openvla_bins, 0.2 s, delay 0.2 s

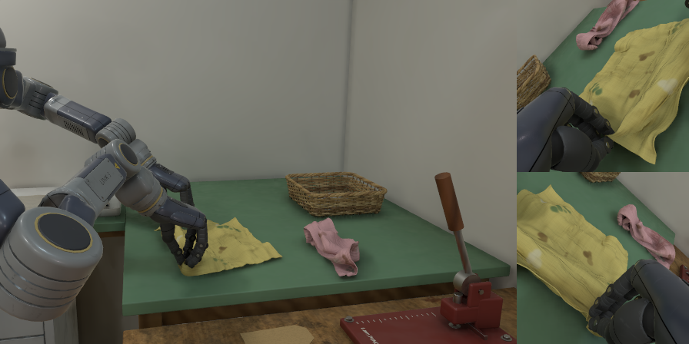R -138 160 923, 4 95 32, 87 -19 46, 0, tips 16 38 125, 22 50 125, 5 49 126, -13 47 122, -27 49 109. L -187 112 1126, 12 97 20, -99 10 9, 0, tips 17 -48 122, 22 -57 126, 5 -48 122, -13 -48 122, -27 -50 109. Base. Camera 385, 2 -98 -21

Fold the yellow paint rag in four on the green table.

128 128 128 128 128 128 1 128 128 128 128 128 128 128 128 128 128 128 128 128 128 128 128 129 129 128 128 129 0 125 151 139 129 112 134 128 120 130 128 120 128 128 121 128 128 128 128
